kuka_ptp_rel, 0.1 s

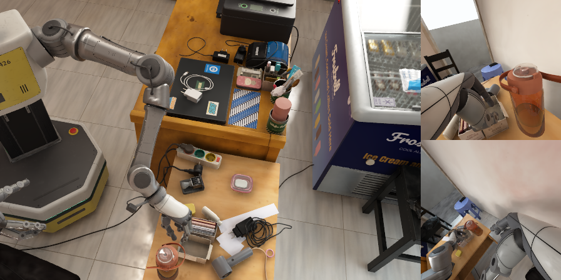R joints 71 55 -38 94 -94 70 -92, 650 -63 358, -8 81 -58, 91 -17 -38, 104, tips 9 -10 133, 25 112 135, 7 113 135, -11 113 131. L joints 85 50 -108 88 32 -55 135, 839 249 99, 38 -13 -92, -75 -62 -22, 5, tips 16 -35 133, 17 -65 134, 7 -47 80, -11 -43 71. Torso joints 440. Camera 1209 10 1212, -45 39 -80, 58 81 7

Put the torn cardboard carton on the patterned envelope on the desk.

L: PTP_REL {A1 -0.41, A2 -0.29, A3 0.06, A4 -0.51, A5 -0.27, A6 0.20, A7 0.09}
L: GRIP(14.0)
L: SET_thumb({thumb_x 0.1, thumb_y 2.2, thumb_z -0.2})
L: SET_index({index_x 0.3, index_y -2.6, index_z 0.0})
